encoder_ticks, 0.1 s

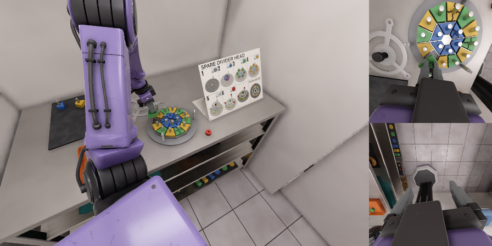R joints 151 45 66 107 -2 -123 99, 388 -171 385, 0 0 -100, 0 -100 0, 94. L joints 157 23 -58 110 44 -46 -83, 315 595 120, 21 -3 -98, -18 -98 -1, 12. Torso joints 734. Base. Head 52 48. Camera 98 61 629, 41 53 -74, 79 -62 0
3763,2560,2794,3267,2020,647,3177,94,3837,2307,1389,3297,2544,1528,1100,12,734,0,0,2048,2639,2594

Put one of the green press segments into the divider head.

3763,2561,2795,3269,2020,648,3178,94,3817,2341,1420,3300,2547,1573,1044,0,734,0,0,2048,2638,2594
